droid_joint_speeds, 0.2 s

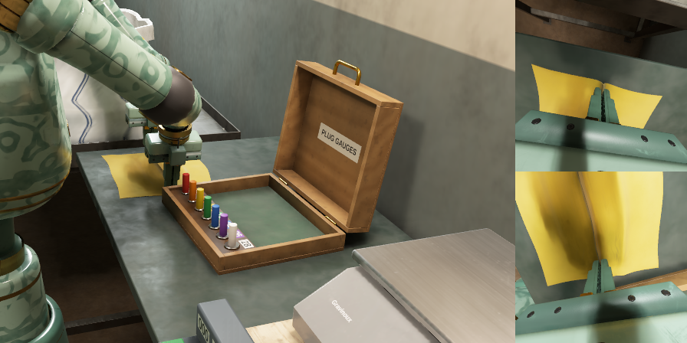R joints 55 -12 -91 56 -144 77 -36, 384 145 835, 2 19 -98, 100 -7 0, 3. L joints 78 53 -122 91 91 -54 -33, 399 349 834, 0 0 -100, 100 -7 0, 3. Torso joints 432. Base. Camera -29 -1107 1426, 41 83 -39, 91 -42 7

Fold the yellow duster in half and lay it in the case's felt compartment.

[0.00, 0.02, -0.01, 0.05, -0.01, 0.01, 0.02, 0.95, 0.00, 0.00, 0.00, 0.01, 0.00, 0.00, 0.00, 0.95, 0.000, 0.000, 0.000, 0.00]
